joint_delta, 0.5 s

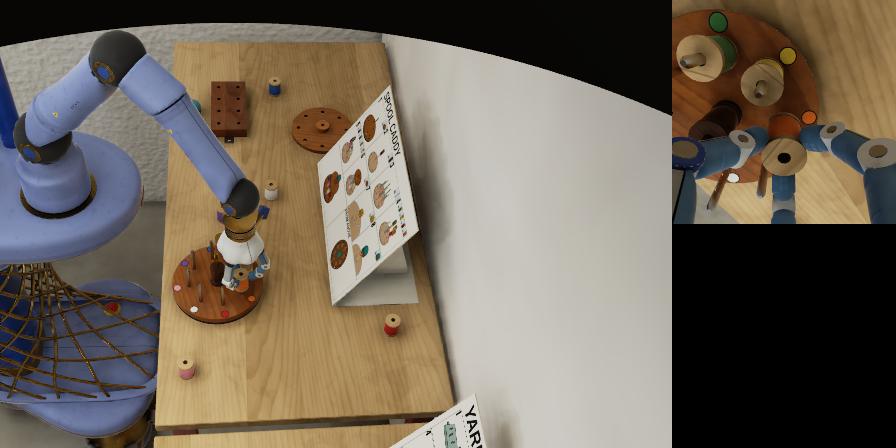R joints 21 31 -8 108 7 42 28, 454 -203 91, -1 1 -100, 49 -87 -1, 26, tips 0 -21 146, 19 10 146, -18 10 146. Torso joints 534. Base. Camera 482 -1202 1512, 10 62 -78, 100 -7 7

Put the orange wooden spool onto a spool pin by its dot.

R503527505507507465495485t500510496i489492494m513493494 B500500500
